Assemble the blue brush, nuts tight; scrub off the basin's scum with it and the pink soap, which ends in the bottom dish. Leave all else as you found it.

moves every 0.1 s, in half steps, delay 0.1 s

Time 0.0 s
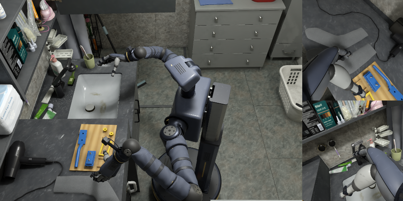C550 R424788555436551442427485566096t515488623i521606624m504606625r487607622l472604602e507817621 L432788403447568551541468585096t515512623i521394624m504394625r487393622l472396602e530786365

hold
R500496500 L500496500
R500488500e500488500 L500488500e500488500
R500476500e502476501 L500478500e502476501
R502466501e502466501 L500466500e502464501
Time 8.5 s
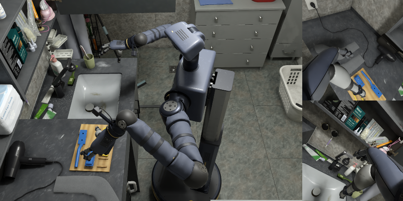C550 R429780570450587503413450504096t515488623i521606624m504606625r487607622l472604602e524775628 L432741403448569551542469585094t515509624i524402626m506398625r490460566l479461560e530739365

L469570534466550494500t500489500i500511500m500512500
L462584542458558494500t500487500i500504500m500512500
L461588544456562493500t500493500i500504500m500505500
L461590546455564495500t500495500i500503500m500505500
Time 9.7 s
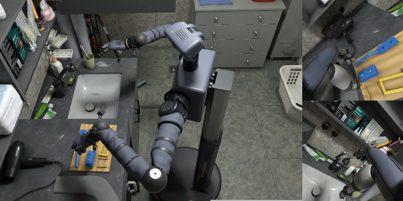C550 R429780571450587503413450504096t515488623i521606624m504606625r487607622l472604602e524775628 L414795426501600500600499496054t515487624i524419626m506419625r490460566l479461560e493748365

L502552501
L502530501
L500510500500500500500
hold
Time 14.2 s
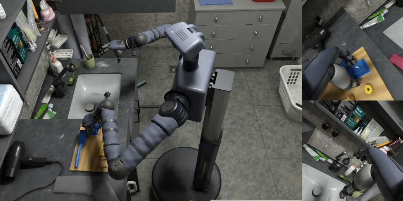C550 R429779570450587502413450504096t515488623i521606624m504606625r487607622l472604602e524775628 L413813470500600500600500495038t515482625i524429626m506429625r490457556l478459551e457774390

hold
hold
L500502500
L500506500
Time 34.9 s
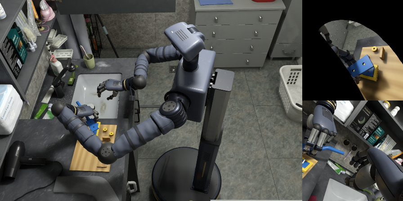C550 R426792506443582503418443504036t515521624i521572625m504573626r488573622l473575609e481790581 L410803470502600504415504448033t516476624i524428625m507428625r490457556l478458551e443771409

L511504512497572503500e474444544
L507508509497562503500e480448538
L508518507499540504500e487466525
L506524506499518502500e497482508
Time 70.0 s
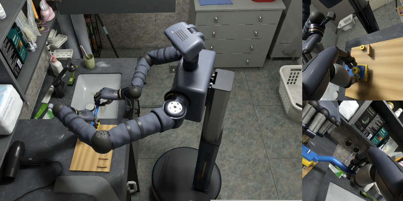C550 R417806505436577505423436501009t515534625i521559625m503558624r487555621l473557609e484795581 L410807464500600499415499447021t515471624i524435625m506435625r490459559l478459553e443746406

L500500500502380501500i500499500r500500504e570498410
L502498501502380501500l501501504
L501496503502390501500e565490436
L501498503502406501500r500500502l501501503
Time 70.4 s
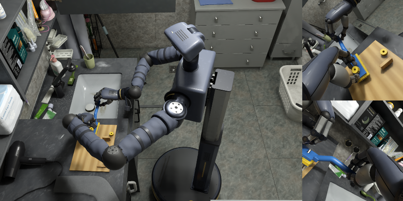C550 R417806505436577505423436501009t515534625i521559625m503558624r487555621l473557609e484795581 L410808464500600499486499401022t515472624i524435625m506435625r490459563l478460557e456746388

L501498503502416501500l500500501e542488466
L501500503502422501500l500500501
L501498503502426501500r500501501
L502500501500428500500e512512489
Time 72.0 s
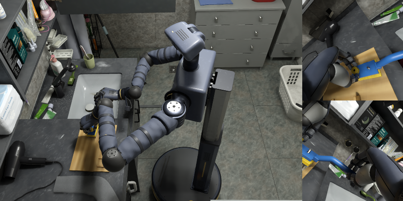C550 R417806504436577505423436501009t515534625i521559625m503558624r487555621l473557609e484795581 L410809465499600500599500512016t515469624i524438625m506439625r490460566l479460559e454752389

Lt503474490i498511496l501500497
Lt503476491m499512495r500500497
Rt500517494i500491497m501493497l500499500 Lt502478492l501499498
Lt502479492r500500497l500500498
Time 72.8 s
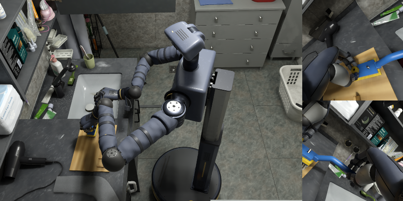C550 R417806505436577505423436501009t515534625i522559625m504558624r487555621l472556609e484795581 L410809465500600500600500510012t515467624i524438625m506440625r491460559l479460553e454752389

Re498500499 L503500499501594498500t500487496m500507497r499499498l500499498e559494447
L503500499502594501500i499507498
L500498500502586501500l500499499
L499498502502582501500i499506498m500506497r500499499
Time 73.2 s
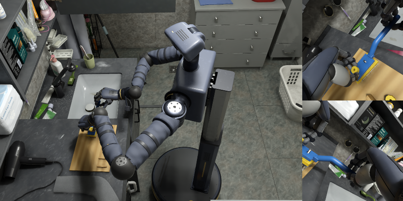C550 R417806504436577505423436501009t515534625i522559625m504558624r487555622l472556609e484795581 L411809465500600499586499450013t516467624i524438625m505441625r490459557l478459551e464752380

L499498502502580501500
L500500500502578501500t499487496r500498499
L500500500502578501500
L500498500502582501500
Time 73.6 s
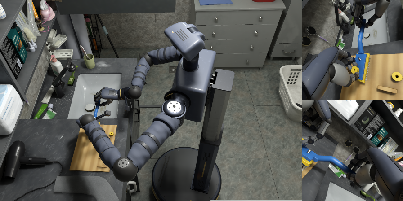C550 R417806505436577505423436501009t515534625i522559625m504558624r487555622l472556609e484795581 L410809465500600500544500410013t516467624i524438625m505441625r490458556l478458551e466753378

L500498500502586501500
L502500501499592502500
L501500503499606502500
L501500503500618500500
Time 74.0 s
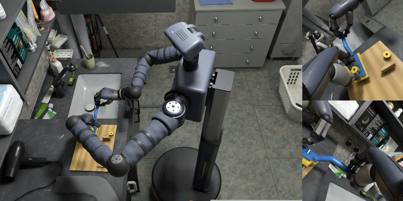C550 R417806505436577505423436501009t515534625i522559625m504558624r487555622l472556609e484795581 L411809464500600500481500402013t516467624i524438625m505441625r490457556l478458551e459754384

L500500500500622500500
L500500500500622500500t498487496e434496591
L502500501498620499500
L502498501497620501500e452490587
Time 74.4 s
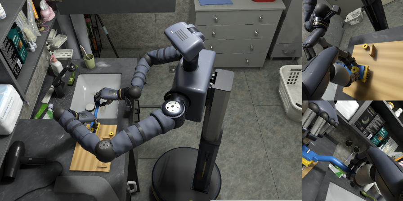C550 R416806505436577505423436501009t515534625i522559625m504558624r487555622l472556609e484795581 L410809464500600501412501453013t516467624i524438625m505440625r490457556l478458551e445756401

Re500500500 L500500500497622501500e464462579
L500500500497622503500e472434573
L499498497497620503500e484432558
Rt501517494r501498499 L499498497497598501500t499493498i499503499m500503499e493450538
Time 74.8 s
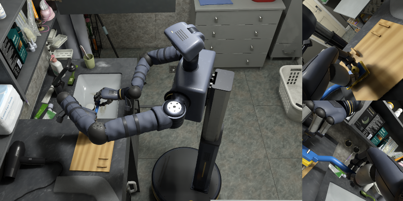C550 R416806505436577505423436501009t515534625i522559625m504558624r487555622l472556609e484795581 L410809465500600501408500538013t515467624i524438625m505440625r490457556l478458551e437749418

L499498496497554501500t500499500i500501500m500501500
Lt500501500i500499500m500499500
Lt500502500i500497500m500497500
hold
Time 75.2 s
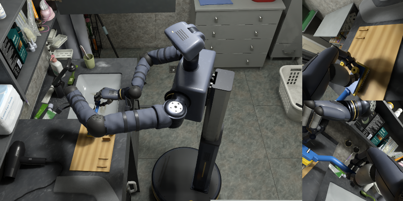C550 R417806505436577505423436501009t516534625i522559625m505557624r488555621l472556609e484795581 L410809464500600500426500568016t516469624i524437625m505439625r490457556l478458551e436743422

Lt500501500
Li500501500
hold
L502498501500478500500
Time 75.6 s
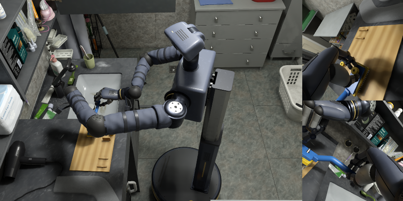C550 R417806505436577505423436501009t516534625i522559625m505557624r488555621l472556609e484795581 L410809464500600500426500567019t515470624i524435625m505437625r490457556l478458551e436743422

L502492501500432500500e503508486
L500492500500394500500e509508469
L499494497501380498500e519510447
L501496498503378499500m500499500
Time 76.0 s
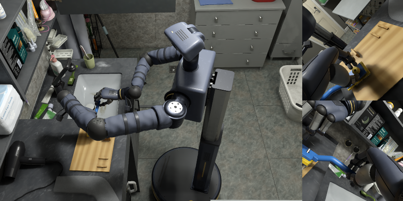C550 R417806505436577505423436501009t516534625i522559625m505557624r488555621l472556609e484795581 L410808465500600499402500519019t515471624i524436625m505437625r490457556l478458551e437744419

L501498498502378501500m500498500r500501502l500501501e537506418
L503498499500380500500t500501500i500499500r500502503l500502504
L502498501500380500500m501498500r500502506l500501503e558500408
L499498502502378501500i500498501r500500504l501502505
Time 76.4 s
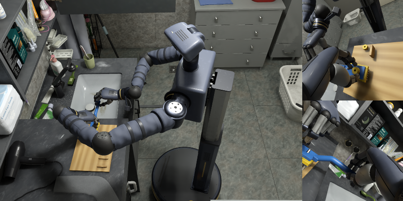C550 R417806505436577505423436500009t516534625i522559625m505557624r488555621l472556609e484795581 L410807464500600499423499436020t515471624i524436625m505435625r490459558l478460553e444745403

L500500500502378501500t500501500r500501503l501501504e573494413
L503500499502386501500r500500502l501501504
L502498501504402501500r500500502l500500502
L501496503502414501500r500500502l500500502
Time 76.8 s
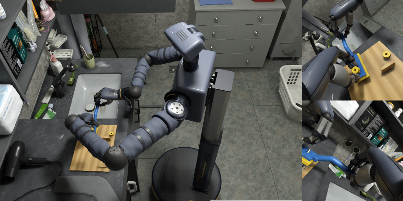C550 R417806505436577505423436500009t516534625i522559625m505557624r488555621l472556609e484795581 L410808464500600499497499400023t515472624i524434626m506434625r490459563l479461558e458744386

L501498503502422501500r500500502
L501500503502426501500r500500502
L501500503500428500500r500500502
L501500503500428500500r500501501e506508494
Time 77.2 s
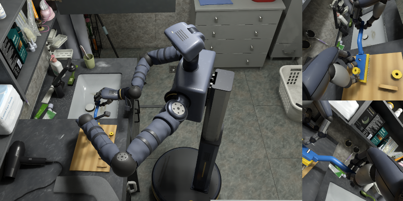C550 R417806505436577505423436501009t516534625i522559625m505557624r488555621l472556609e484795581 L411807465500600500552500414023t515472624i524434626m506434625r490459565l478461559e466744379

L500500500500426500500e499524497
L498500499500422500500e484532509
L497500501500416500500e470530519
L499506502500404500500e451532538
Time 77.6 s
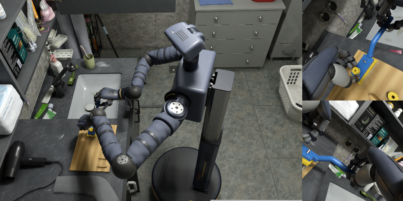C550 R417806505436577505423436501009t516534625i522559625m505557624r488555621l472556609e484795581 L411807465500600500589500455023t515472624i524434626m506434625r490460566l478461559e465748379

L499510502498398499500t500497500i500504500m500503500
L499506502497428501500t500495500i500506500m500505500
L497502501497470501500
Lt500497499i500503499m500501499
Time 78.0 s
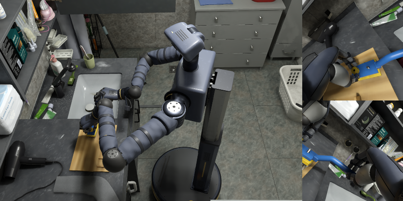C550 R416806505436577505423436501009t516534625i522559625m505557624r488555621l472556609e484795581 L410808465499600500599501511017t515469624i524438626m506437625r490460566l478461559e455752388

Lt501490497i499505498m500503498r500499498l501500498
Lt502484494i498507497m499506497r500500497
Lt502483494i498508497m499507497l501500497
Lt502482494i498509497m499508497r500500497
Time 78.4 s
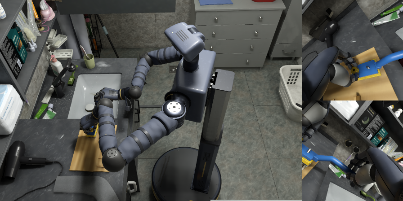C550 R417806504436577505423436500009t516534625i522559625m505557624r488555621l472556609e484795581 L410809464500600500599500512013t515467623i524439625m506438624r490460564l479461558e454753389

Lt502482494i498511497m500508497r500500497l501500497
Lt502481493i498511496
Lm500508497r500500497l500500498
Lt502483494i499510496l500500498
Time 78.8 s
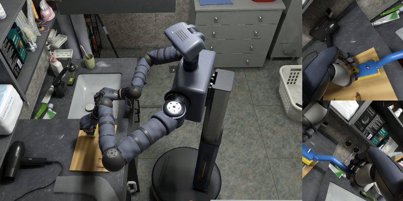C550 R417806505436577505423436501009t516534625i522559625m505557624r488555621l472556609e484795581 L410809465500600500599500512012t515467623i523439625m506439624r490460561l480461555e454752389

L502500501500506500500t501484495i499509497m500507498r500499497l500500498
L502500501501542498500l500499498
L502500501501586498500t501485495
L501500498502598501500t501486496i498508498m500506498r499499499e560498449
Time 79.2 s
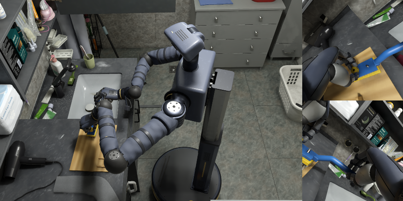C550 R416806505436577505423436501009t516534625i522559625m505557624r488555621l472556609e484795581 L410809465501600500600499491012t515467624i524440625m506439625r490459558l479460552e457753386

L501500498504592501500t501487496i498507498m500505498r499499499l500499499
L500500500502586501500
Rt500517494i499492497m500494498r500499500 L499500502502582501500t500488497i499507498r500499499l500499499
L497500501502580501500t500489497m500504498
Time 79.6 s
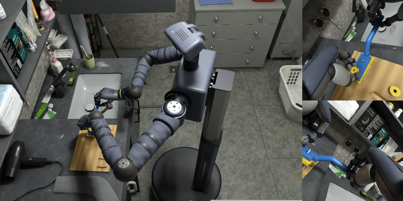C550 R417806504436577505423436500009t516534625i522559625m505557624r488555621l472556609e484795581 L411809465501600499572499431013t515467624i523439625m506439625r490459557l478459551e466753378

L498500499502578501500t500490497i499506498r500498499
L500500500501580503500m500503499
L500500500502584501500t499491497i499505498
L500498500500588500500e457520538
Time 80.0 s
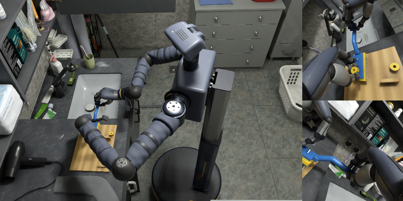C550 R417806505436577505423436501009t516534625i522559625m504557625r488555621l472556609e484795581 L411809464500600500522500402013t515467624i523439625m506439625r490457556l478459551e464753380

L499500502500600500500
L501500503500614500500t500489497i499507498m500504498
L501500503500620500500t500488496m500505498e429506583
L502500501500622500500e433494589
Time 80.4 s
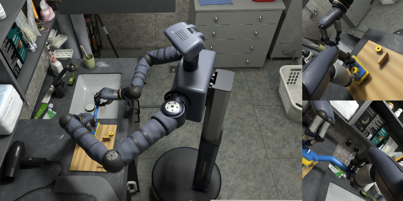C550 R417806505436577505423436501009t516534625i522559625m504557625r488555622l472556609e484795581 L411809464500600500448500414013t515467624i524439625m506439625r490457556l478459551e453757390

L500498500499622502500t500487496i499508498m500505498
L500500500499622502500e447488590
L500500500497622501500e459472581
L500498500497622503500e470438574
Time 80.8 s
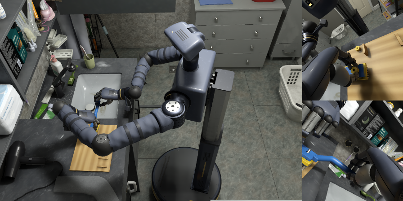C550 R417806505436577505423436501009t516534625i522559625m504557625r488555622l472556609e484795581 L411809464500600502401500487013t515467624i524440626m506439625r490457556l478459551e441756408

L500500500497620503500e480428563
L499498497497612501500t500492498i499505499m500504499e488436551
L499498497497572501500t500497499i500502499m500501499
L499500497497528501500t500501500i500499500m500499500
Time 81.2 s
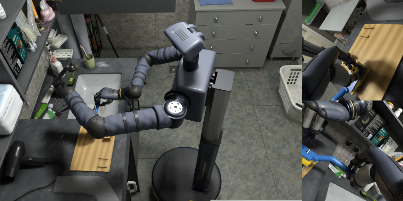C550 R417806505436577505423436501009t516534625i522559625m504557625r488555622l472556609e484795581 L410809465501600501423500564013t515467624i524440626m506439625r490457556l478459551e437744421

Lt500502500i500498500m500498500e501492503
Lt500503500i500496500m500496500
Li500497500m500497500
hold
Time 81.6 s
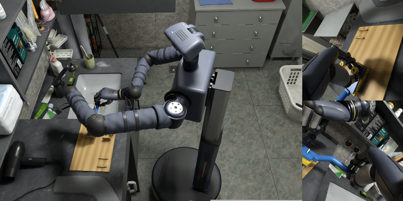C550 R417806505436577505423436501009t516534625i522559625m504557625r488555622l472556609e484795581 L410809464500600500426500567019t515470624i524437626m506436625r490457556l478459551e437742423

Li500498500r500500503l501502502
L500498500500492500500r500502506l501502505
L500494500500450500500r500502504l500501504
L500490500500406500500m501499501r500502505l500501503e507508473
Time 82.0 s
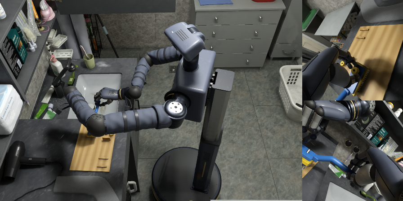C550 R417806505436577505423436501009t516534625i522559625m504557625r488555622l472556609e484795581 L410808464500600500422500563022t515471624i524434626m506435625r490458560l479461554e437742423

L501492498500384500500r500501504l500500502e513508456
L501496498500380500500r500501505e524506436
L501498498502380501500t500501500r500500502l501500502
L502498501502378501500r500500502e544506411
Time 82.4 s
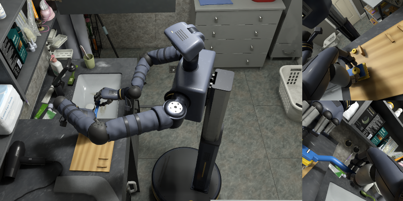C550 R416806505436577505423436501009t516534625i522559625m504558625r488555622l472556609e484795581 L410807464500600499401500484022t515471624i524434626m507434626r490460565l478461557e439744414

L503500499501378498500l500500502
L500498500503380499500l500500502e561498409
L500498500502380501500
L502498501501382503500
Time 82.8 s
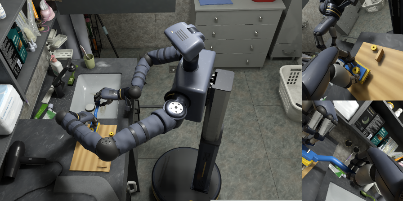C550 R416806505436577505423436501009t516534625i522559625m504558625r488555622l472556609e484795581 L410807464500600499450500413023t515472624i524434626m507434626r490460566l479461559e449744396

L502498501502394501500e562496439
L501498503502410501500
L501498503502420501500
L501500503502424501500
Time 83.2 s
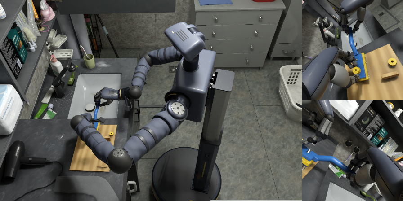C550 R417806505436577505423436501009t516534625i522559625m504557625r488555622l472556609e484795581 L410807464501600499521499402023t515472624i524434626m507434626r490460566l479461559e462743383

L501500503500428500500e521504482
L502500501500430500500e513516488
L502500501500426500500e501524496
L500500500500422500500e489526507
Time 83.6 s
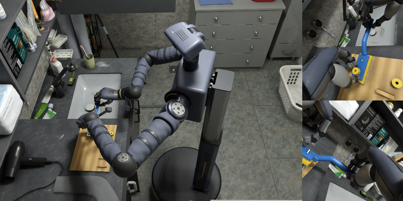C550 R417806505436577505423436501009t516534625i522559625m504557625r488555622l472556609e484795581 L411807465500600500568500427023t515472624i524434626m507434626r490460566l479461559e466744379

L497500501500420500500e475530517
L497504501498410499500e457532532
L498510499498396499500
Ri499493498m500493497r500498499 L499510502499412502500t500496501i499506500m500506500
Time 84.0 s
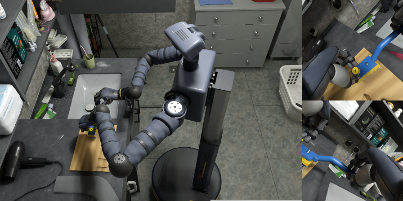C550 R417806505436577505423436500009t516534625i522559625m504557625r488555622l472556609e484795581 L411808464501600500598499481023t515472624i524434626m507434626r490460566l479461559e462751382

L499504504499454502500
Lt500495500
Lt500496499i500502499m500502499
Lt501490497i500504499m499504498r500500497l500500498
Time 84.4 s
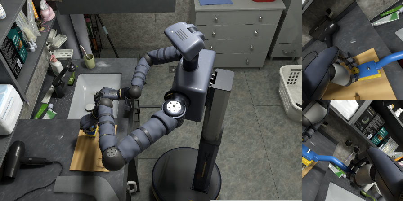C550 R417806505436577505423436501009t516534624i521559625m504557625r488555621l472556609e484795581 L410809465500600501599500512016t515470625i523439626m507438626r490460566l479461559e455752389

Lt501489496i499505498m499505497l501500497
Lt501491497m500504498r500500497
Li499506498m500505498r500500497l501499497
Lt501490497i499506498m500506498r500500497
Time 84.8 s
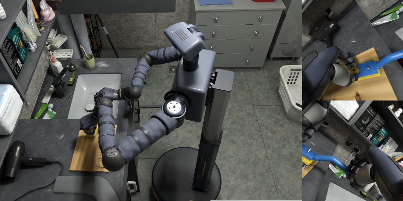C550 R417806505436577505423436500009t516534624i521559625m504557625r488555621l472556609e484795581 L410809465500600500599500512014t515468624i523439625m506439625r490460563l479461557e454752389

Lt501487497i499507498m500507498l500500498
Lt501486496r500500497l500500498
L500500500500526500500i499507498l500500498
L502500501500570500500t501488496r500499497l500499498
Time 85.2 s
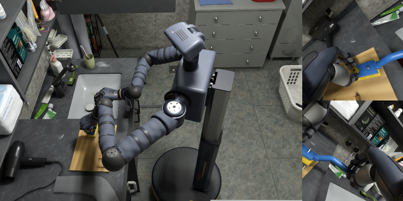C550 R417806505436577505423436500009t516534624i521559625m504557625r488555621l472556609e484795581 L410809465500600500600500510013t515468624i524440625m506439625r490460560l479460554e454752389

L503498499500596500500t500491498i499505499m500505498l500499498e561498447
L503498497502594501500t500492498m500504498r500499498
L501498498502586501500t499493498l500499499
L500500500502582501500t499494498i499504499m500503499r499499499
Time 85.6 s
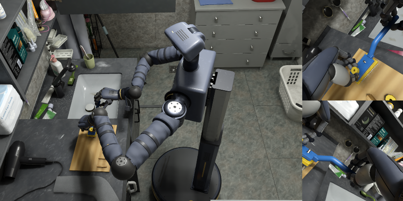C550 R417806504436577505423436500009t516534624i521559625m504557625r488555621l472556609e484795581 L411809465501600500586499449014t516468624i524440626m507439625r490459557l478459552e464752380

Ri500492497m501492496r500499500 L497498501502580501500t499495499i499503499m500502499r499499500l500500501
L498498499502578501500r500499501
L500500500502578501500r500500502l501501502
Re500502500 L500500500502582501500i500503499e471494522
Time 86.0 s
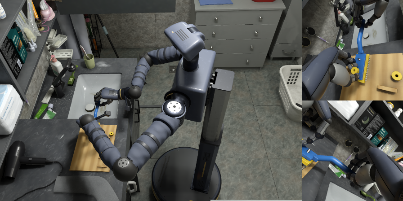C550 R417806505436577505423436501009t516534624i522559625m505557625r487555621l472556609e484795581 L411809465501600500543500410015t515469625i523439626m507439625r490458558l478459552e466752378

L500500500501586503500t499495498r500501502l501500502
L500498500499594502500
L500500500500608500500t499496499r500500502l500500501e436506562
L499500502500618500500t499494499i499504499r500500501
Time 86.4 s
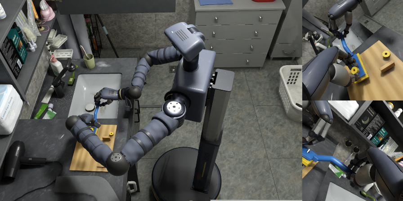C550 R417806505436577505423436501009t516534624i522559625m505557625r487554621l472556609e484795581 L411809464500600500478500402014t515469624i524440626m507439625r490459560l479459554e459752385

L499498502500620500500t499490497i499505498m500504498r500499499l500500499e428498589
L502500501500622500500t499490497r500499497l500499498
L502500501499622502500
L502500501497622501500t500491498r500499497l500499498e455496586
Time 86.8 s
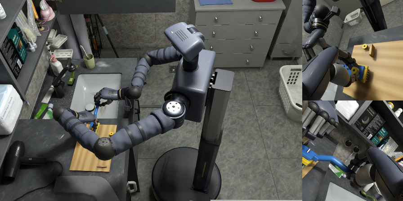C550 R416806505436577505423436501009t516534624i522559625m505557625r487554621l472556609e484795581 L410809464500600501411501455014t515468624i524440625m507439625r490458559l478459553e445753402

L500500500497620501500t500490498i499505499m499505499e463476580
L498500499497620501500t500489497i499506498m499505498e476448570
L498498499497622503500l500500499e485446556
L500498500497596503500t500495499i499503499m500502499e492452540
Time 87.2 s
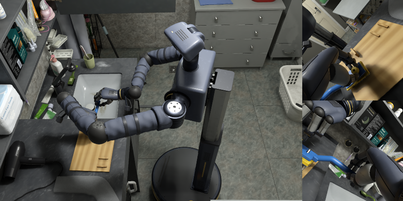C550 R417806505436577505423436500009t516534624i522558625m505557625r487554621l472556609e484795581 L410809464500600501409500540013t515468624i524440625m506439625r490457557l478458552e437748418

L501500498497548501500t500501500i500499500m501500500l500500501
Lt500502500i500498500m501498500l500500501
Lt500503500i500497500m501497500
Rt499512496i499495498m500494497 Lt500503500i500496500m500496500
